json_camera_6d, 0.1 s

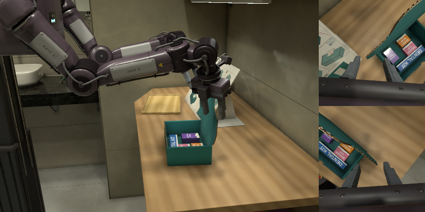R 172 21 922, 21 83 52, 73 23 -65, 50. L 154 -92 1232, 40 92 -3, -68 28 -68, 50. Base. Camera 556, -3 -94 -34
{"right": {"position": [0.172, 0.021, 0.922], "rotation": [0.656, -0.513, 0.554, 0.726, 0.228, -0.649], "gripper": 0.050}, "left": {"position": [0.154, -0.092, 1.232], "rotation": [0.612, -0.291, -0.736, -0.682, 0.278, -0.677], "gripper": 0.050}, "base": [0.000, 0.000, 0.000]}

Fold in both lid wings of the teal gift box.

{"right": {"position": [0.179, 0.044, 0.938], "rotation": [0.651, -0.519, 0.554, 0.729, 0.225, -0.647], "gripper": 0.051}, "left": {"position": [0.167, -0.065, 1.232], "rotation": [0.610, -0.304, -0.732, -0.684, 0.263, -0.680], "gripper": 0.050}, "base": [0.000, 0.000, 0.000]}
